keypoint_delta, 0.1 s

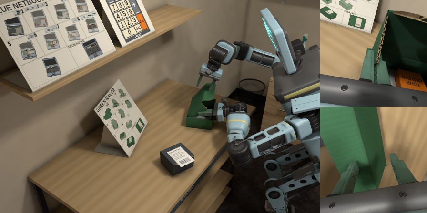R 218 870 1499, -30 95 7, -93 -31 21, 59. L 193 977 1403, -96 18 20, 20 -2 98, 2. Base. Camera 1075, -1 55 83, 100 2 0

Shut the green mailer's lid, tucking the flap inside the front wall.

R486521504530497493537521490 L498497501500503495502503503 B500500500
